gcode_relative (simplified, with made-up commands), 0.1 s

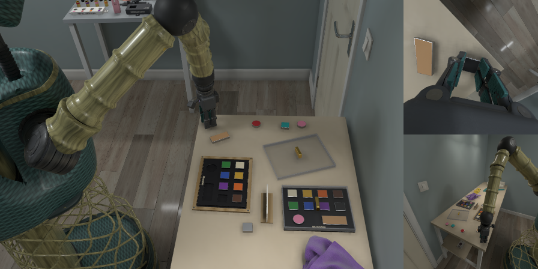R 652 -47 25, 0 0 -100, 16 99 0, 31. Base. Camera 132 -1164 1136, 29 66 -69, 88 -47 -9

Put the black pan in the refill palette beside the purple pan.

G91 G1 X-0.3 Y-1.1 Z7.0 A0.1 B0.0 C-0.2 S26.6
